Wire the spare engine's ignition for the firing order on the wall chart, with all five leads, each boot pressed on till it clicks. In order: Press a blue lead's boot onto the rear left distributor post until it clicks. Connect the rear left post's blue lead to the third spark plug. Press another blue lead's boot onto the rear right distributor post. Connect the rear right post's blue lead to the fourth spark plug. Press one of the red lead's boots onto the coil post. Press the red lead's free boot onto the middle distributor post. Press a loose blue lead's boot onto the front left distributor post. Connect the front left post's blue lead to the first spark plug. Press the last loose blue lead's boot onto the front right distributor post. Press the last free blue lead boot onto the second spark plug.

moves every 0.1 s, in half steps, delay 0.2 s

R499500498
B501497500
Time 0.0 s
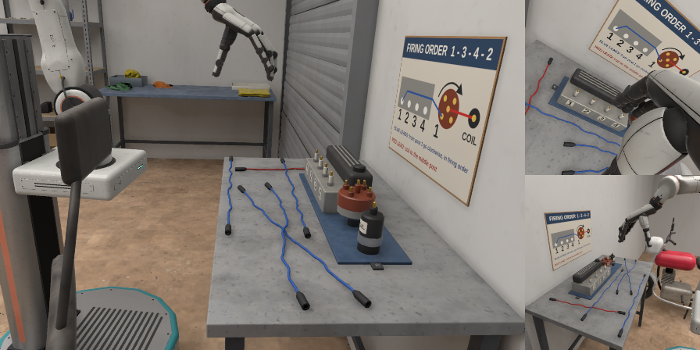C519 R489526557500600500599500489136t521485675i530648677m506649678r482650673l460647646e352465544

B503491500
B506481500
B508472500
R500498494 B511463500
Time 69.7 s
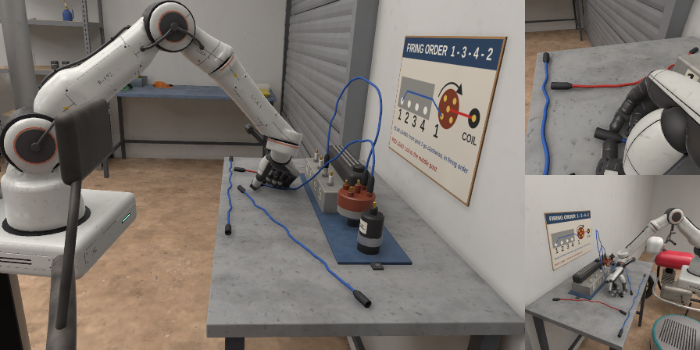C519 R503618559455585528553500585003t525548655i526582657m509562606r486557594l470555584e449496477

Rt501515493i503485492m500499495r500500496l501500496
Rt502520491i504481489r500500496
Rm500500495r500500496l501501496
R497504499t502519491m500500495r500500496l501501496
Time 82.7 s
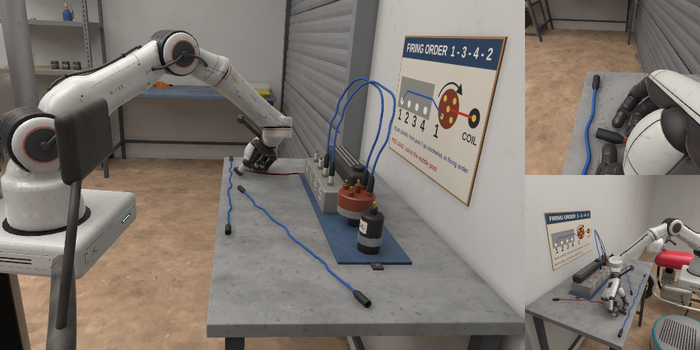C519 R486618593448585512523500597014t524541654i524592657m509562605r486557593l470555584e448511497

R497498497
Rt499500501
hold
R497498499
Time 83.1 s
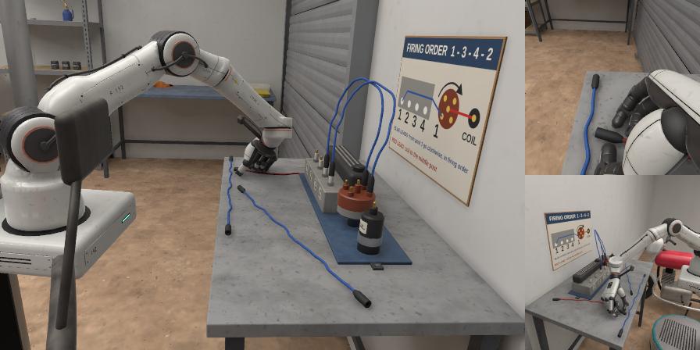C519 R487618593449585512523500597014t525541654i525592656m509562605r486557593l470555584e448511497

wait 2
R497500497t500505500i500495500
R497502497
Ri501495500
R499504498t499502500i500495500
Ri500495500
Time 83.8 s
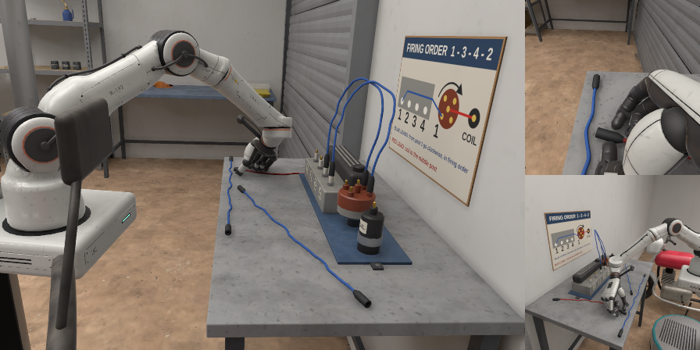C519 R486618593448585512523500597009t525545655i525589656m509562605r486557593l470555584e448511497

Rt499502500i500495500
Rt499503500i501495500
R497504497t499503500i501496500
Rt499501499i500498499
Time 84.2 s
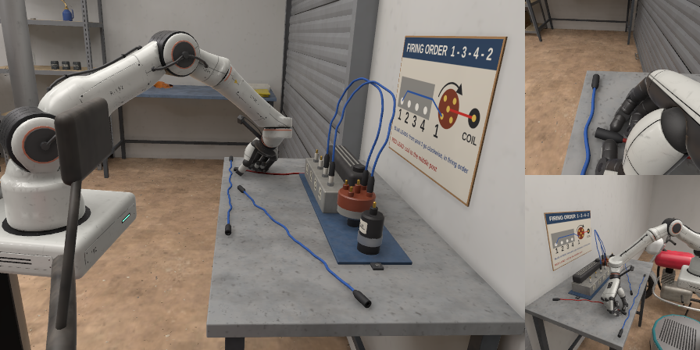C519 R487618593448585512523500597004t526547654i525583656m509562605r486557593l470555584e448511497

Rt500508496i501492495m500500497r499501497l501501498
Rt501515493i503486492m500500495r500500496l501501496
Rt501518492i503484491r500500496
R497502499t501518493i503483492m500500495r500500496l501501496
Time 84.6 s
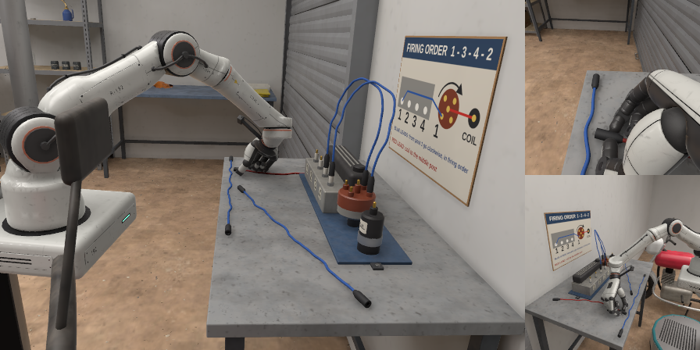C519 R487618593449585512523500597001t526549653i526581655m509562604r486557592l470556584e448511497

Rm500500496r500500496l501501497
R497504499t501518492i501483491m500500496r500501496l500501497
Rt501520491i496482490m500500496r500501496l500501497
Ri494483490m500500496r499501496l500501497
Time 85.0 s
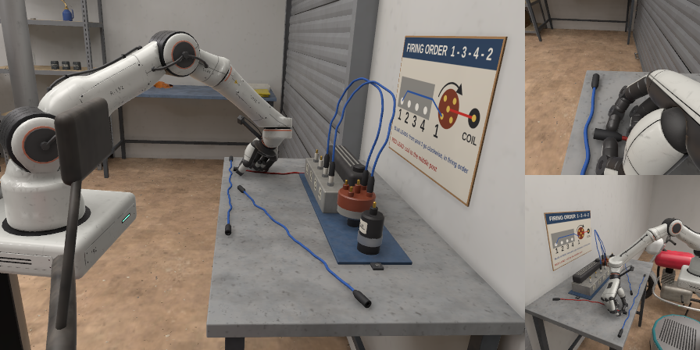C519 R487618593449585512523500597000t526549654i534579656m509562597r486557587l470557578e448511497

Ri497482490m500500496r499501496l500501497
Rt502520491m500501496l500501497
hold
Ri503481490m500502498r500502499
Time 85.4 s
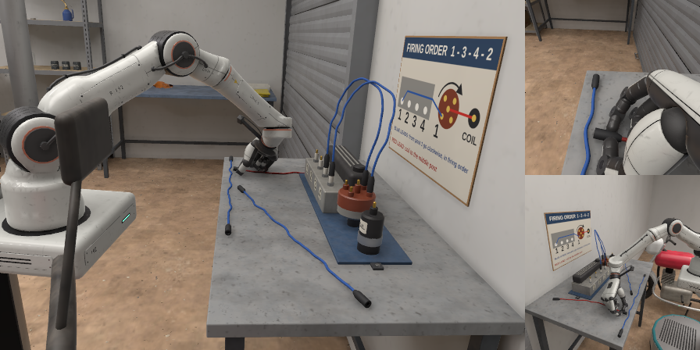C519 R487618593449585512523500597000t525550654i529579656m509562592r486558582l469559574e448511497

hold
hold
R494498496502498499500
R488482496502496499500
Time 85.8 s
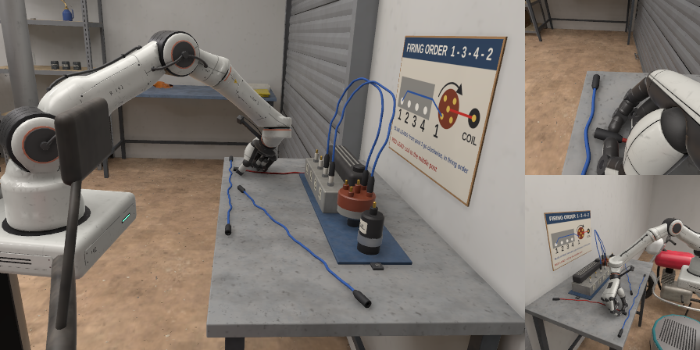C519 R487618593449585512523500597000t525550654i528580656m509564589r486560580l469559573e448511497

R472462494503490497500
R453444491502480495500t502518491i501483490r499501499
R435442477501470493500t502513494i501487493m500500499r499502498l500501499
R422450456501460491500i496488493
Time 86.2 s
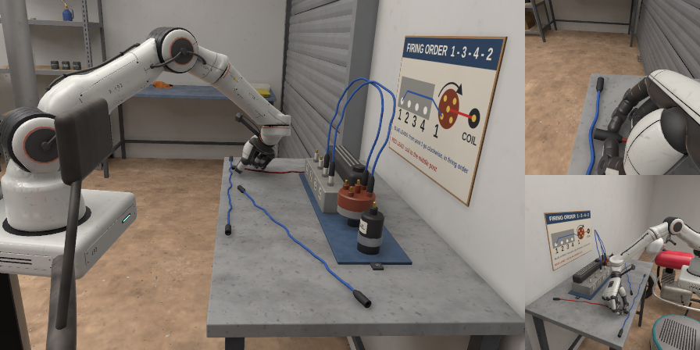C519 R484615593449585512520498598000t524550654i528579657m509564589r486560580l469559573e446508496

R423458432499456492500t505516491i494487492r500501499
R433466413498456494500t505518491i500485491l501499500
R448474396497460497500t505520490i503483490m500500501
R459480383497462497500i504482489
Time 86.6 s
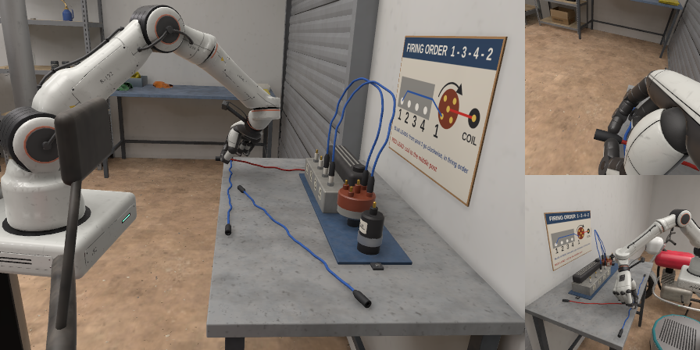C519 R469604583454589499493497600000t524550655i527579657m509564588r485562579l468560572e439496493

R472484376497466499500
R481486372498472501500
R491488370499478503500
R497488368501482504500
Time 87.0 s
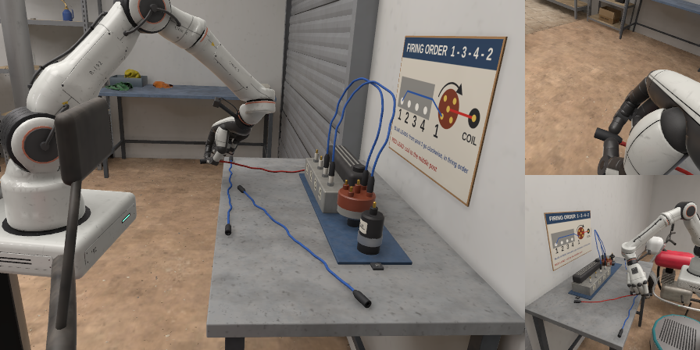C519 R460600559460591487466498594000t524550655i526579657m509564589r486562579l469560572e434486484

R503488367503488503500
R509488365504492500500
R515488365506496500500
R519488365508502499500
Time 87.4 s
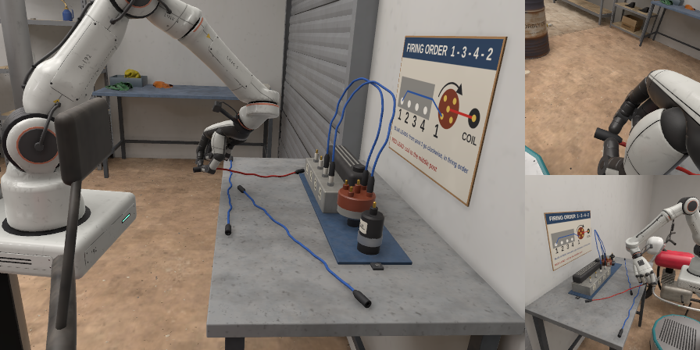C519 R459597530461591486455495589000t524550655i526579657m509564589r486562579l469560572e431480472

R524488366511506496500
R526488367512510491500
R530486365513514488500
R532484371513516484500
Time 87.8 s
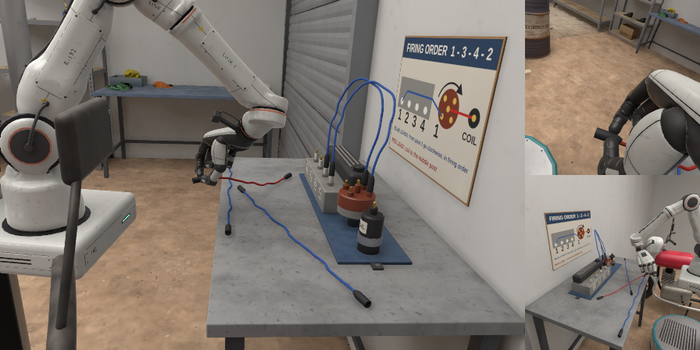C519 R464595502463593495457488589000t524550655i526579657m509564589r486562579l469560572e429475458

R537484373513518480500
R541482376514518475500
R546482384512518470500
R549482392510518466500
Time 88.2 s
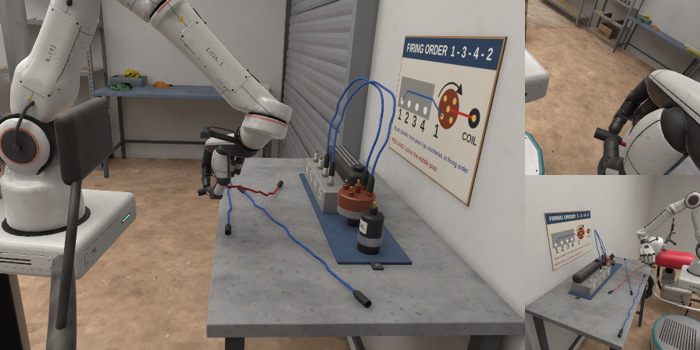C519 R471592476475596512467480592000t524550655i526579657m509564589r486562579l469560572e424472445

R553480401509518462500
R559478410507516458500
R566478422504516457500
R574478432503516454500
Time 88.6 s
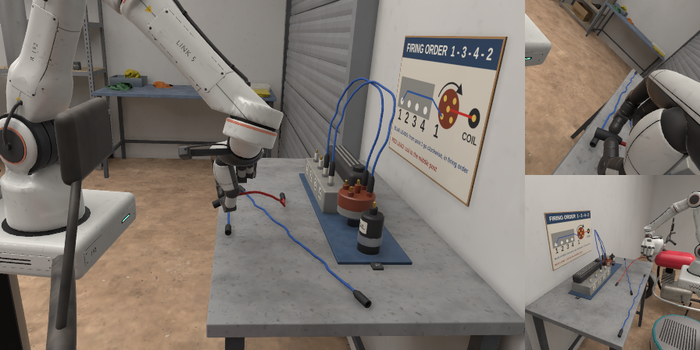C519 R484588453502597524475477594000t524550655i526579657m509564589r486562579l469560572e418470436

R580478446502514452500
R585476459502514452500
R590478477501514454500
R597478494499514453500
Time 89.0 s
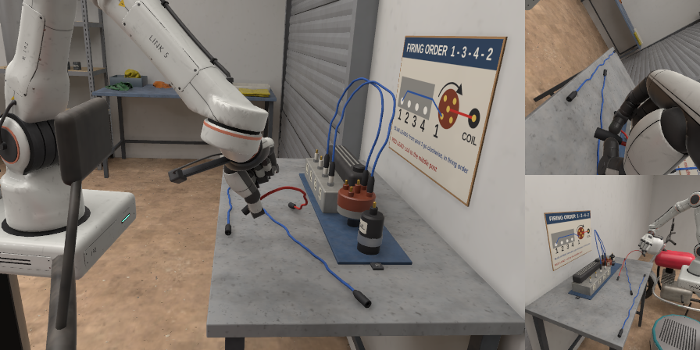C519 R501583439537589527479480596000t524550655i526579657m509564589r486562579l469560572e416470431

R601478509499514455500
R606478522500516457500
R608482532500516461500
R608484545499516464500
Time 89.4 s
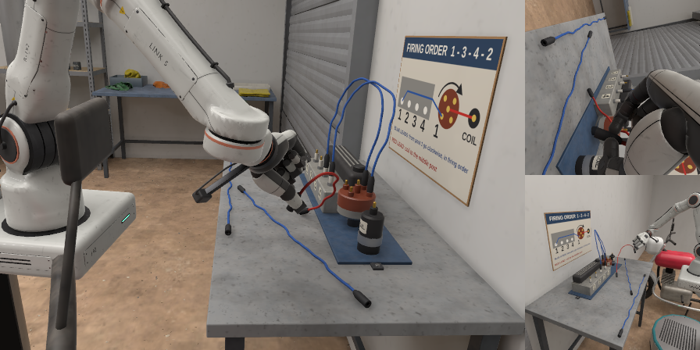C519 R524578437566572523482485597000t524550655i526579657m509564589r486562579l469560572e418471430

R606490550500518468500
R601494552500518474500
R590500546501514480500
R574506539500512485500
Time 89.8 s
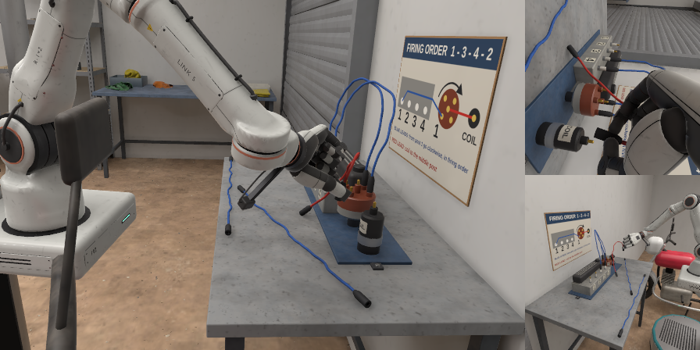C519 R549574446584553514491489599000t524550655i526579657m509564589r486562579l469560572e426474433

R551510525501508491500
R534512514502504495500
R517508504
R504504500
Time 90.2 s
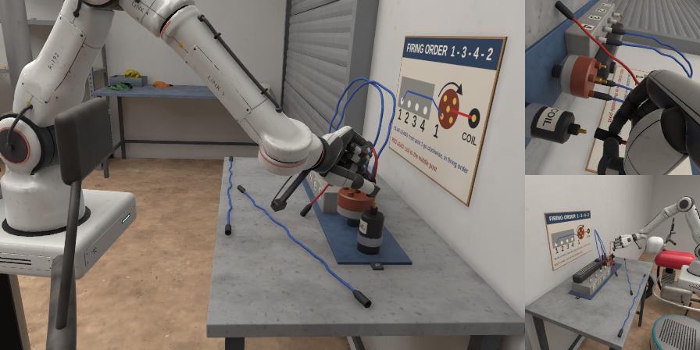C519 R566575454589545506498490599000t524550655i526579657m509564589r486562579l469560572e434478436

R500498500t503518491i503484490
Rt503514494i502488493m500500499
Rt503509496i502492496l500501499
hold
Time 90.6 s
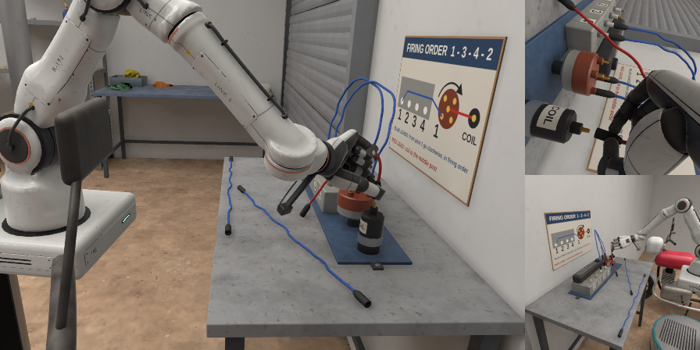C519 R568576454590544506499489599000t524550654i526579657m509564589r486562579l469560572e437480436

Rl501500500
R497498499t500510496i501490495m500500501l501499501
R498498501496502500500
R496498501487502501500
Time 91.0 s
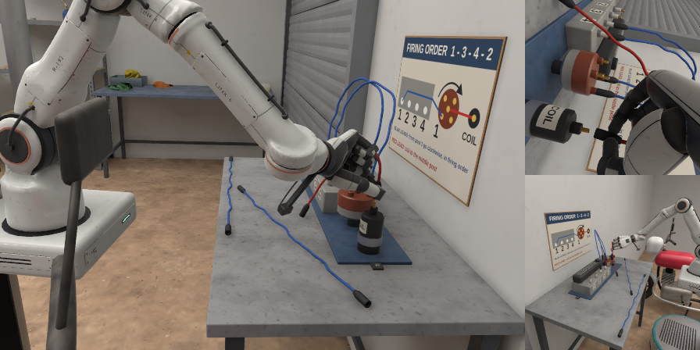C519 R569576455590544506499489599001t525550655i527579657m509564588r486562578l468560571e437480436

R497498503486500501500t502511495i502489494
R496500501488500503500
R498502501492500501500t503513494i503487493
R498502501t502512495i502488494
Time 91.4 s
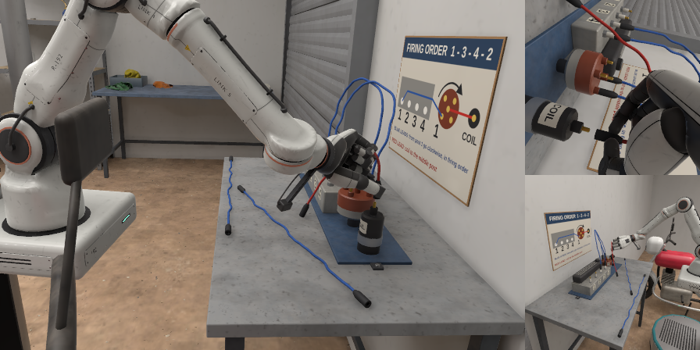C519 R568577455590544502499496600000t523550655i526579657m509564589r486562579l469560572e435479437

R497506499t502513494i502487493
R497510499t502510496i502490495
R497512499i502490495
R498512501
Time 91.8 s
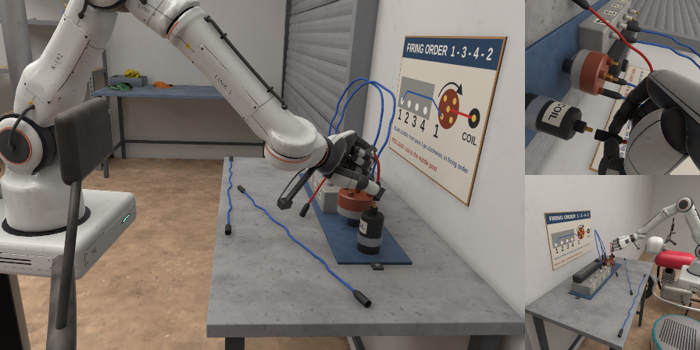C519 R568578455589545501499500600000t523550655i526579657m509564589r486562579l469560572e435479438

R497514499t503511495i502489494
R497516499501500502500t503513494i502487493
R497516499t504515493i502485492
R497518499503500501500t505517492i503484490
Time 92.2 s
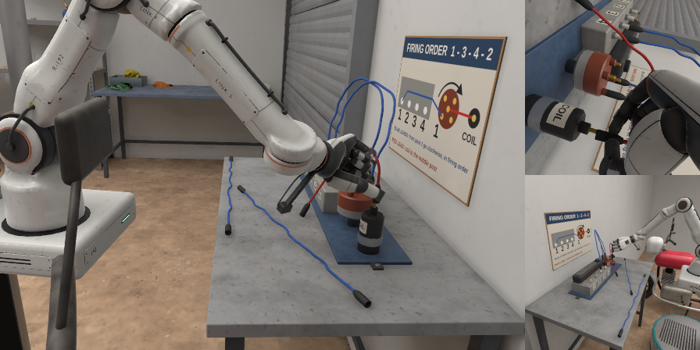C519 R569579455590544501499500600000t522550655i526579657m509564589r486562579l469560572e436479437

R496520500t506519491i504482489
R496524500503500501500t505521490i504480488
R498526501t506521490
R497526499503500503500
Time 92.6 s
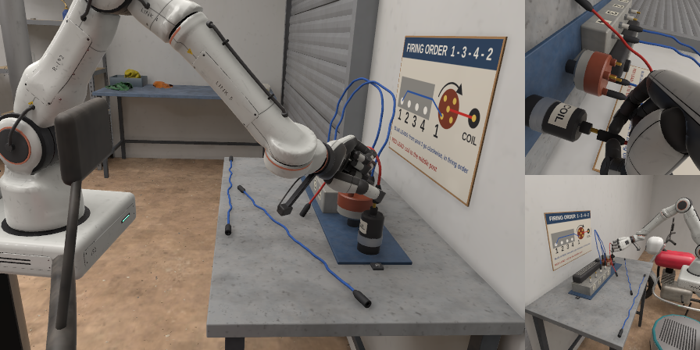C519 R569580455590544501499498600000t521551654i526579657m509564589r486562579l469560572e437480437

R496528500t508520491
R496528500
R494530500
R497518497
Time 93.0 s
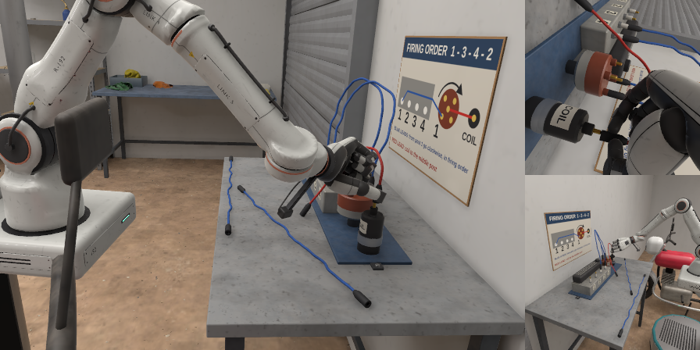C519 R569581455589545502499496600000t518552653i527580658m509564589r486562579l469560572e438481436

R497518497
hold
hold
hold
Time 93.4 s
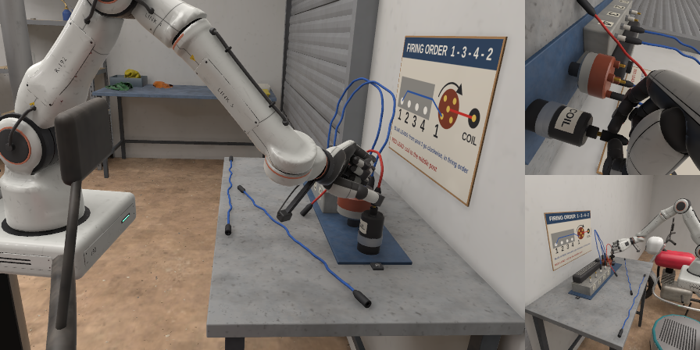C519 R569583455589545502499496600000t518552654i527580658m509564589r486562579l469560572e439481436

hold
hold
R497520497
hold
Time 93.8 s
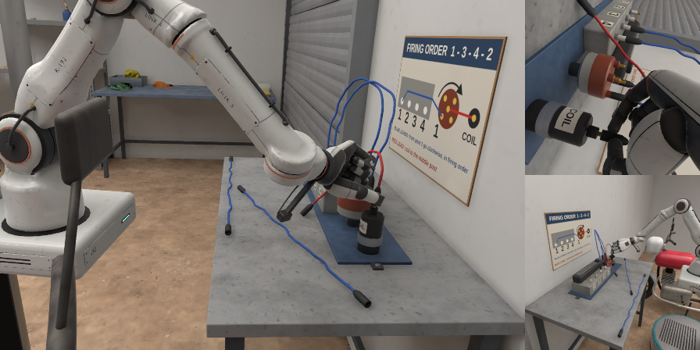C519 R569583455589545502499496600000t518552654i527580658m509564589r486562579l469560572e439481436

R497522497
R499524496
R499526496
R497526497
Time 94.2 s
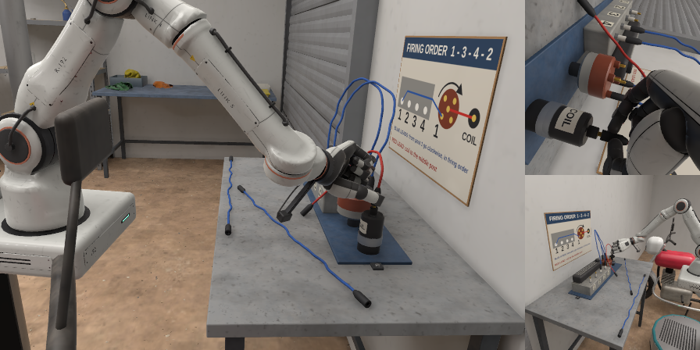C519 R569583455589545502499496600000t518552654i527580658m509564589r486562579l469560572e439481436

hold
R499526496
hold
hold
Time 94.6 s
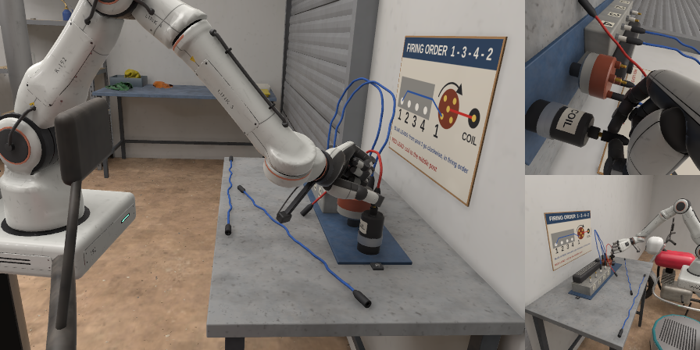C519 R568584455589545502499496600000t517552654i527580658m509564589r486562579l469560572e439482436

R499526496
R497528497
R497530497
R499530496
R499530498
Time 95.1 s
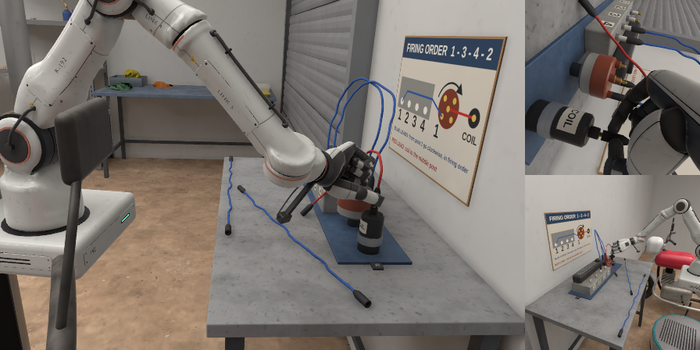C519 R568584455589545502499496600000t517552653i527580658m509564589r486562579l469560572e439482436

R499526498
hold
hold
hold
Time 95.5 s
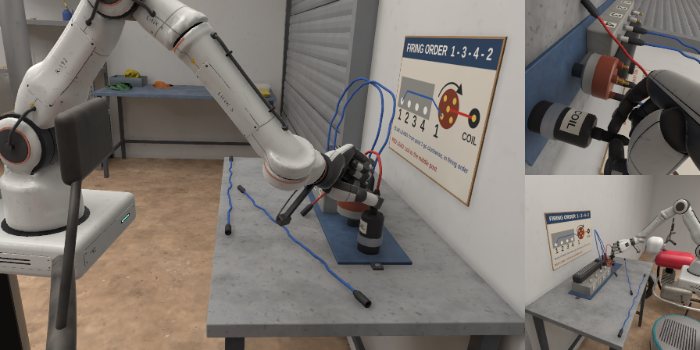C519 R568585455590544502499496600000t517552653i527580658m509564589r486562579l469560572e440482436

R499512498t505510496i501489494
R499500498t500501500i500499500
R500498500t500499500i500501500
R502498499t500498500i500502500
R502498499t500498500i500502500
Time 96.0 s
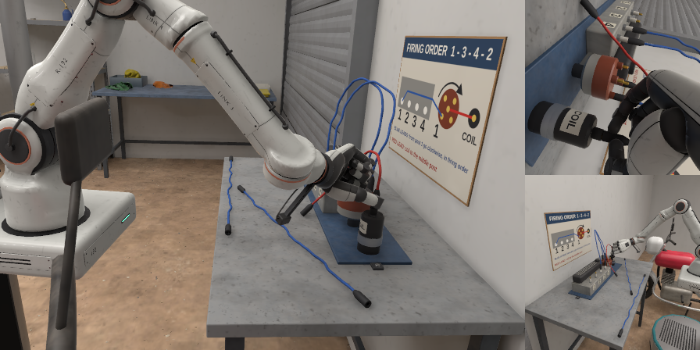C519 R568585455589546502499496600000t517552654i527580658m509564589r486562579l469560572e439482436

Rt500497500i500503500
R499496498t503491502i499509499m500498506r500498505l501498505
Rt506492501i498509498m500497510l500498504
Rt506497500i498504499m500498511r500497509l501497508
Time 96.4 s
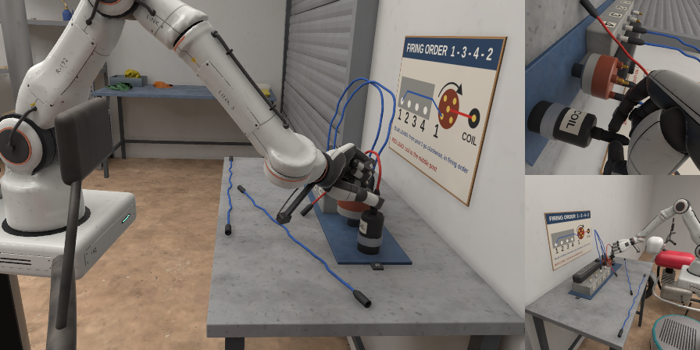C519 R569585455589546502499496600003t517549653i527583658m509564589r486562579l469560572e439482436

Rt504502500i499499500m500500509r500500506l501499505
Rr500501505l501500504
Rm500500503r500500503l501500502
R498500501m500500502l500500502
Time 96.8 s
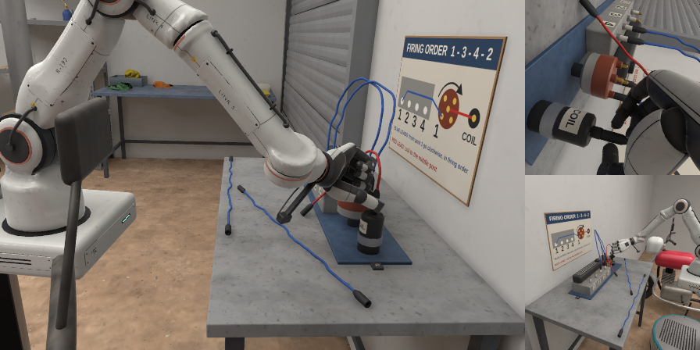C519 R569584455589546502499496600011t523543654i525590657m509561602r486559588l469556580e439482436

Rr500499502l500500502
Rr500499502l500500502
Rr500499502
Rl501499501
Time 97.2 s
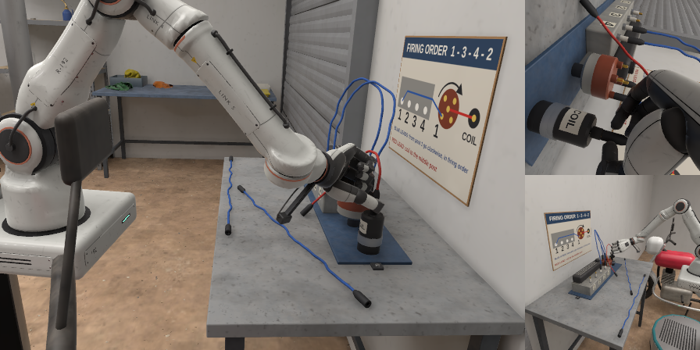C519 R569585455589546502499496600009t524545655i525589657m509561605r486558592l469556583e439482436

Rr500499501l501499501
R489496500t500497500i499502500
R475490501501498502500
R455484507502494506500
R438482518504490516500
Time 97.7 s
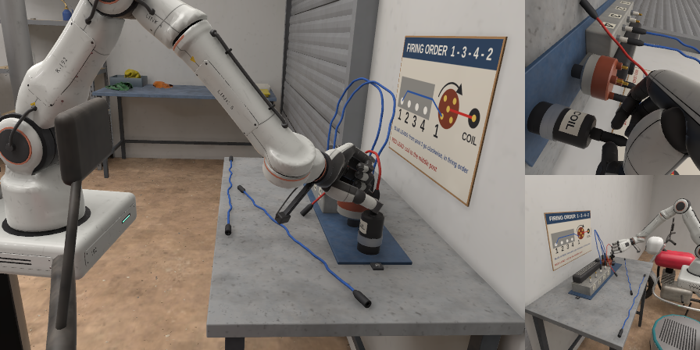C519 R567584455589546502499496600012t524543655i525591657m509561605r486557594l470555585e439481436

R428486535504484526500
R426498553504478533500
R429514565507474538500
R437526573508472542500
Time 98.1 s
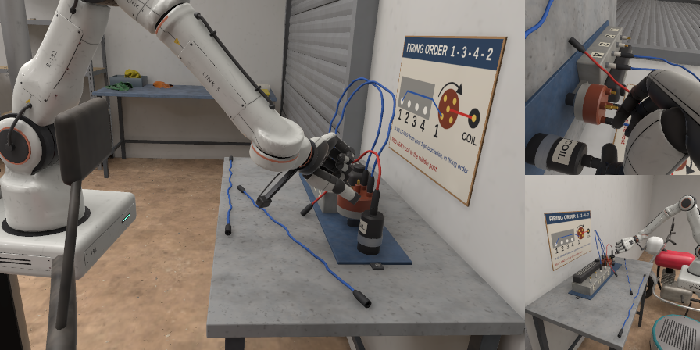C519 R553582462581557512490493599013t524542655i524591657m509562605r486557594l470555585e431476438

R445538574508472542500
R452550575507472540500
R463560573507474538500
R473566571508476536500
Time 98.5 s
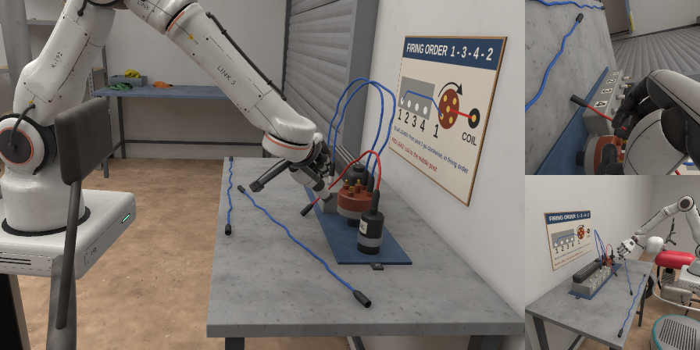C519 R539590478557577529474483595013t524542655i524591657m509562605r486557594l470555585e434477440

R485566564508480531500
R498558555505484524500
R504542543504488516500
R507526529
